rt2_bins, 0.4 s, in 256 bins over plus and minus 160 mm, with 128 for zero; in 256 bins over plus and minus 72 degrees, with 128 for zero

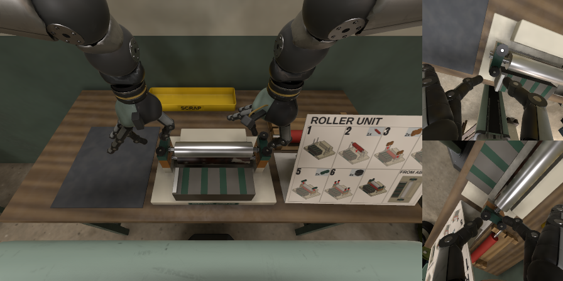R 393 -136 191, -1 0 -100, 75 66 -1, 35, tips 0 -27 145, 23 101 130, 0 26 147, -23 101 130. L 394 153 186, 0 0 -100, 22 -97 0, 35, tips 0 28 145, 23 -101 131, 0 -25 147, -23 -101 131. Base. Head 0 55. Camera 126 0 558, 57 0 -82, 0 -100 0

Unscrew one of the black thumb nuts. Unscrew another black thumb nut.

0 127 120 116 128 128 128 182 128 128 128 128 128 128 128 128 128 128 128 128 126 126 116 128 128 128 183 128 128 128 128 128 128 128 128 128 128 128 128 128 128 128 128 128
